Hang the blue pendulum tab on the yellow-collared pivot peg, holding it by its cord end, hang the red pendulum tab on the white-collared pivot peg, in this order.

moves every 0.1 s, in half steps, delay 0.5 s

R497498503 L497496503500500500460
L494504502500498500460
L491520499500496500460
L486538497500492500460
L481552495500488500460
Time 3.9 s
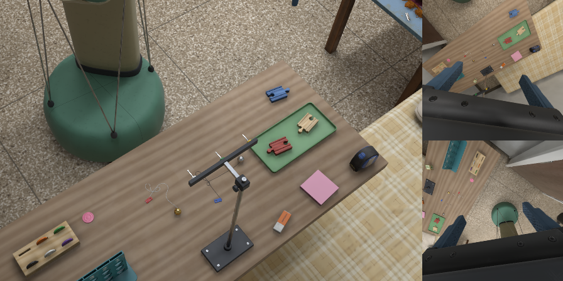C559 R397686398500600500401500513110e305674474 L535684440500600500599500487110e574657558

L475570493500484500464
L470588491500480500500
L467594490498480501500
L469596489498478501500
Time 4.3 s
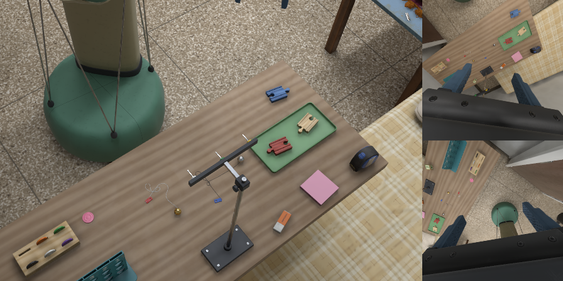C559 R397686398500600500401500513110e305674474 L534687440500600500599500489068e574657558

L469596489500476500500e493500462
L471598488500476500500e488494457
L471594488500476500500e491498452
L473598488498472501500
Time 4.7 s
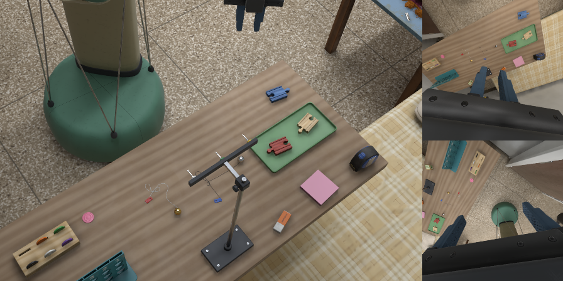C559 R397686398500600500401500513110e305674474 L528704437500600500600500502024e576659555

L475598487498472501500
L477598486500472500500
L478598483500470500500
L478596483498468501500e475498430
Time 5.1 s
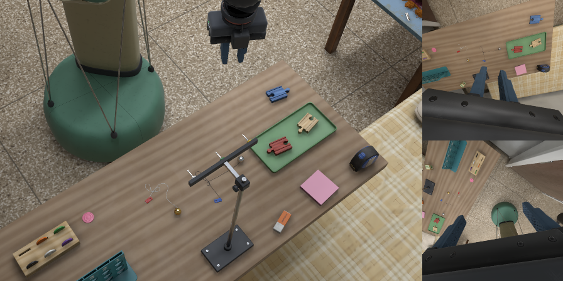C559 R397686398500600500401500513110e305674474 L522726434500600500598500519024e575660550

L480596483498466501500
L481598482497464499500
L487598479497462499500
L490598476500458500500
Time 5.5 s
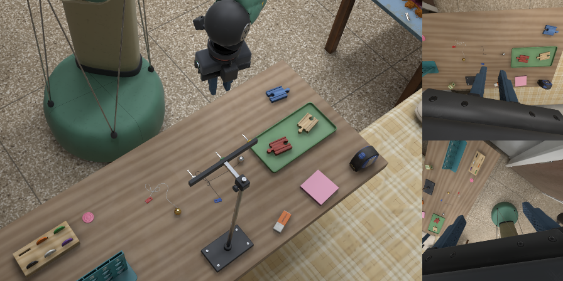C559 R397686398500600500401500513110e305674474 L517749430500600501592500540024e573660541

L494596474498454501500e463514407
L497592473498452501500e459514409
R498496505 L503584471498452501500
L506578469498450501500
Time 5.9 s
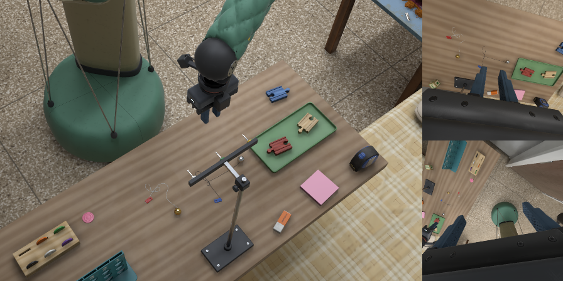C559 R397686398500600500401500513110e305674474 L513771426500600500578500562024e568659528

L512566467497450499500
L516560465499450498500e487548434
L519550464500450500500e501558445
L526542463498452501500e492546451
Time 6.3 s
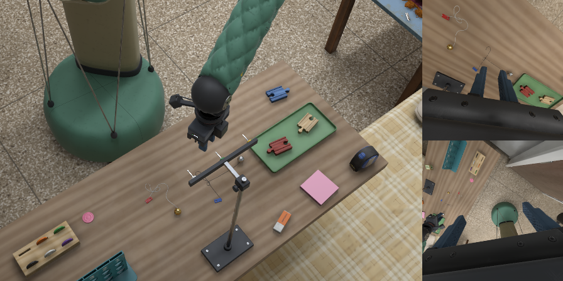C559 R397686398500600500401500513110e305674474 L513792419500600501552499585024e561660512

L526530465497454499500
L523520466497458499500
L521512472500466500500
L518508477500472500500
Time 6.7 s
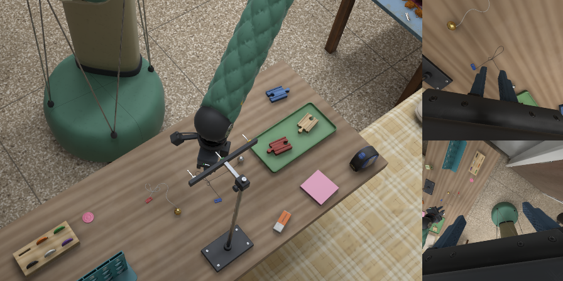C559 R397686398500600500401500513110e305674474 L516808411500600501517499599024e556666499

L516504480497478499500
L512502486499482498500
L508498492500490500500
hold
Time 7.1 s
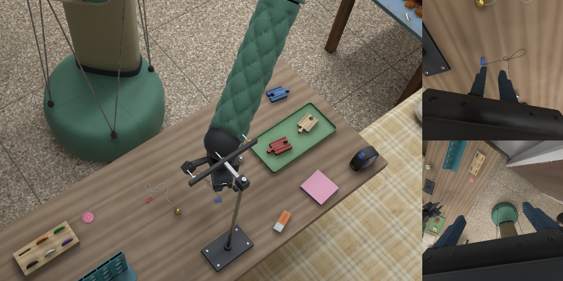C559 R397686398500600500401500513110e305674474 L521815403500600500484500599024e553671491

hold
hold
hold
hold
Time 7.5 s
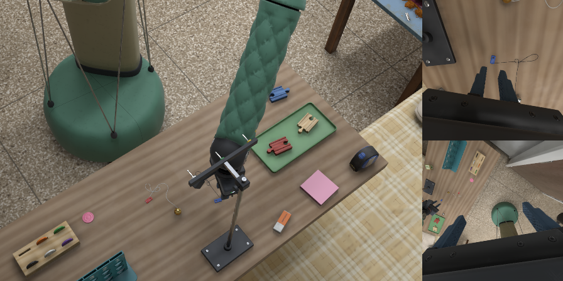C559 R398686398500600500401500513110e305674474 L525816399500600500469500595024e552673488

L497494503
L495492504
hold
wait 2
L499512503
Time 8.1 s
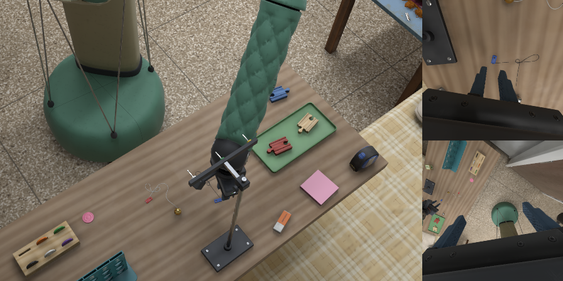C559 R397686398500600500401500513110e305674474 L525816399500600500468500595024e552673488

L501528502
L501536502
L499532503
L499524503
L499516503
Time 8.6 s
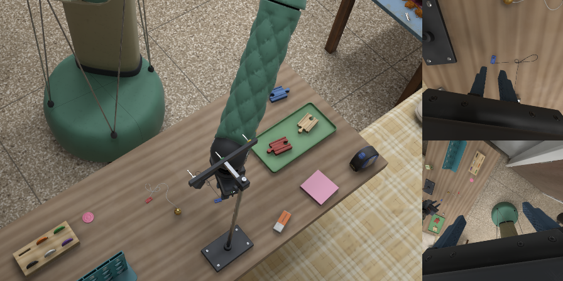C559 R397686398500600500401500513110e305674474 L524816399500600500468500595024e552672488

L499510503
L499506503
hold
hold
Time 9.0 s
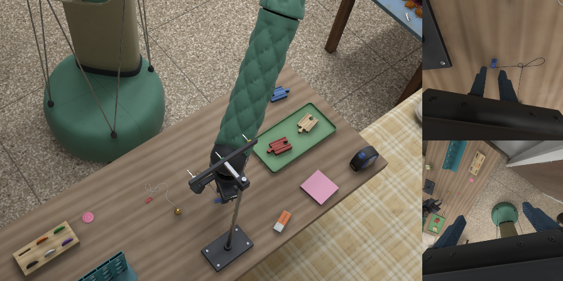C559 R398686398500600500401500513110e305674474 L525823399500600500468500595024e551676485

hold
L496498502
hold
L496498502
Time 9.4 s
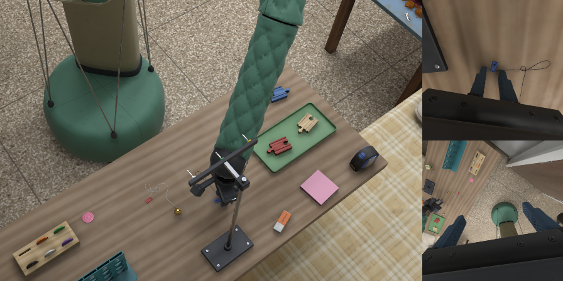C559 R397686398500600500401500513110e305674474 L525827399500600500468500595024e551678483

hold
hold
hold
L499498503499500498476
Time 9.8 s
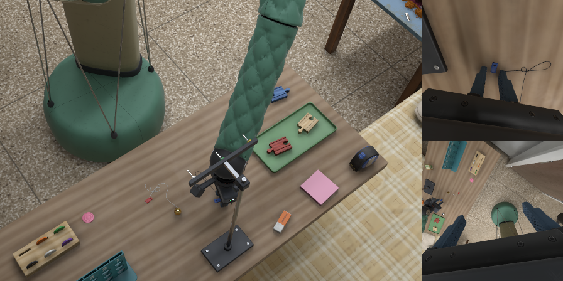C559 R397686398500600500401500513110e305674474 L524827399500600500468500595024e551679483

hold
hold
hold
hold
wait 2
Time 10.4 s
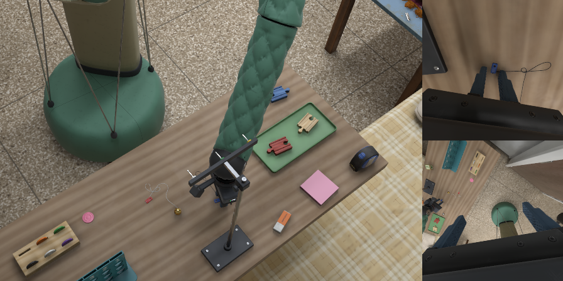C559 R397686398500600500401500513110e305674474 L524827399500600500468500595024e551679483

hold
L499494503
L499490503e495510487
L500482504497504499500e495502493
L500470506497512497500e506502504
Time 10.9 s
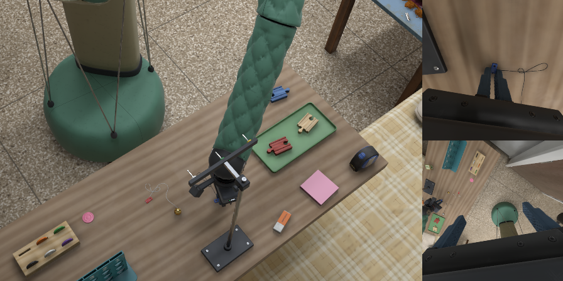C559 R397686398500600500401500513110e305674474 L524827399500600500468500595009e550679483

L501460508494522496500e526510520
L502452510492534492500e528504525
L504450514491542489500e514490522
L504448514489546485500
L504448516489548483500
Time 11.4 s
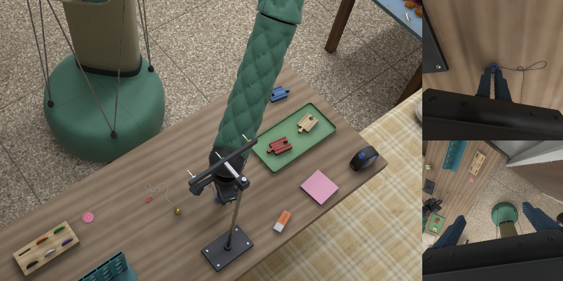C559 R398686398500600500401500513110e305674474 L524825399501600499471501596009e550677483

L506448519490550482500
L508450523492548482500e512486528
L510450524493548479500e529500538
L512450528495548478500e524496536
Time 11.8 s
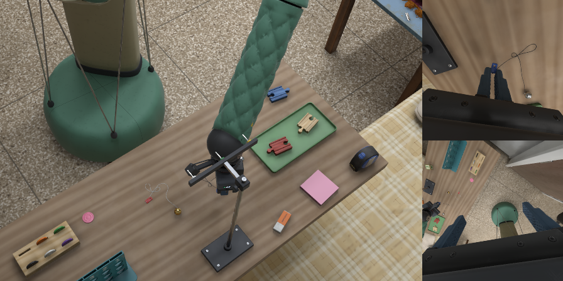C559 R398686398500600500401500513110e305674474 L525816401506599492497508600009e555673491

L512450529494548476500e504478529
L511448530496548476500e491466525
L509450531498546475500e496474528
L511450530497544473500e520498537
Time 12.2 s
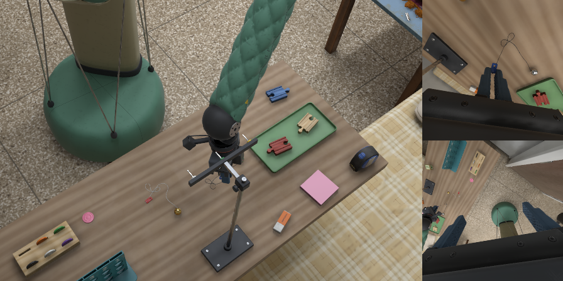C559 R397686398500600500401500513110e305674474 L527806405514597481535513593009e557666500

L511448530499544472500e521498539
L513452531499544472500e497478529
L512450529500544470500e488470527
R494498502 L509450531502542469500e510492533
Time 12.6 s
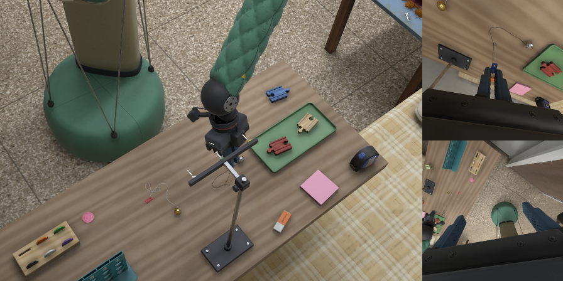C559 R398686398500600500401500513110e305674474 L530795411522593471567507574009e560660511

L509448531503542466500e508492535
L510448528503540466500e504490531
R500496504 L509450527503538466500e508496529
L508450525504540464500e496486526
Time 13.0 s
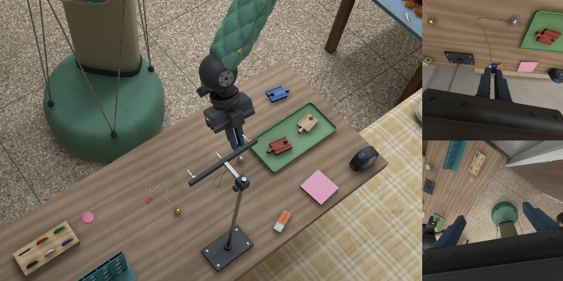C559 R398686398500600500401500513110e305674474 L533785417529587461588492547009e563655523

R499498503 L509452522506538463500e497490523
L505450517506536463500e500494522
L504450516506534463500e509502520
L504450514507534460500e503498516
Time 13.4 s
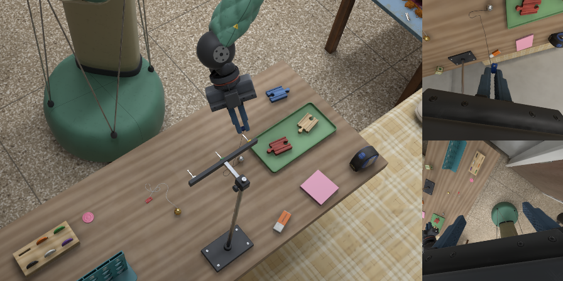C559 R397686398500600500401500513110e305674474 L535775423536580452593468518009e564651534

L504452514508532457500e505502513
L500452511508532457500e515514511
L499454507508530457500e517514508
L500456504510528457500e507504501
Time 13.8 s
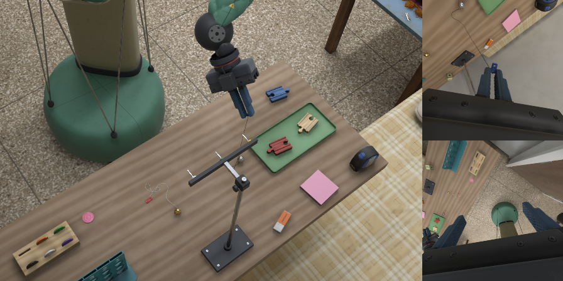C559 R397686398500600500401500513110e305674474 L537765427543571444582443490009e564648544

L499456503510528457500e499500498
L496454502512528456500e497496497
L496454502511524454500e507506495
L497456497511522454500e514518487
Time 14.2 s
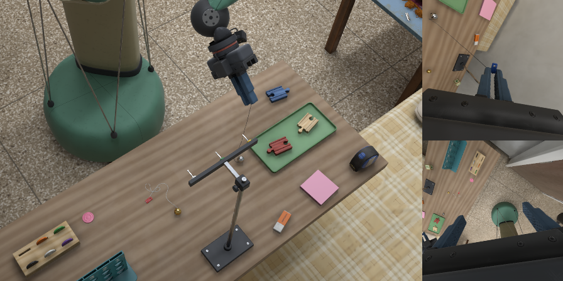C559 R397686398500600500401500513110e305674474 L537755429548561437555423468009e566648551

L495460489512522456500e501506478
L491464480513520453500e497502462
L486470471512520451500e490500446
L483482464513518453500e493508433
